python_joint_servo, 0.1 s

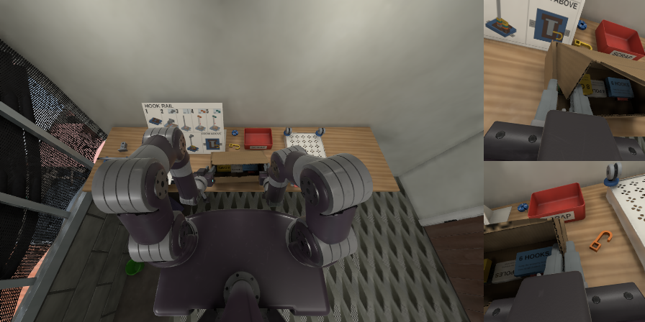R joints -19 28 97 64 16 -73 5, 431 -125 118, 90 3 -44, 2 -100 -4, 7. L joints 2 24 83 90 -13 -71 7, 402 155 136, 80 -18 -57, -10 -98 17, 22. Torso joints 845. Base. Head 0 60. Camera 9 1 904, 50 0 -87, 0 -100 0
right.servo_j([-0.325, 0.492, 1.687, 1.115, 0.273, -1.268, 0.085])
right.gripper.move(0.007)
left.servo_j([0.039, 0.419, 1.444, 1.570, -0.227, -1.245, 0.126])
left.gripper.move(0.022)
torso.move(0.845)
base.move(0.000, 0.000, 0.000)
head.move(0.001, 1.048)

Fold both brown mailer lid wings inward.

right.servo_j([-0.309, 0.493, 1.686, 1.121, 0.261, -1.272, 0.084])
right.gripper.move(0.000)
left.servo_j([-0.014, 0.425, 1.464, 1.557, -0.155, -1.280, 0.127])
left.gripper.move(0.000)
